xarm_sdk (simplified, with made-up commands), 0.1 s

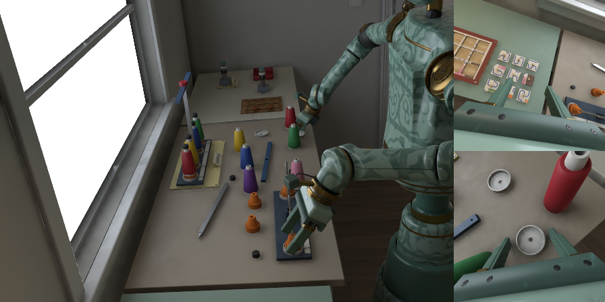R 378 -582 18, 45 -25 -86, -49 -87 0, 78. L 448 446 244, 57 6 -82, 10 -100 -1, 66. Base. Camera 453 1366 936, 11 -89 -45, -99 -6 -11
right.set_servo_cartesian([377.9, -581.7, 18.5, 180.0, -30.9, -29.2])
right.set_gripper_position(600)
left.set_servo_cartesian([447.9, 446.4, 244.4, -179.5, -34.9, 5.4])
left.set_gripper_position(510)
base.move(0.0, 0.0, 0.0)

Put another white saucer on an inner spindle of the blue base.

right.set_servo_cartesian([378.0, -581.4, 18.6, 180.0, -30.9, -29.6])
right.set_gripper_position(399)
left.set_servo_cartesian([447.9, 446.6, 244.3, -179.5, -34.9, 5.4])
base.move(0.0, 0.1, 0.0)
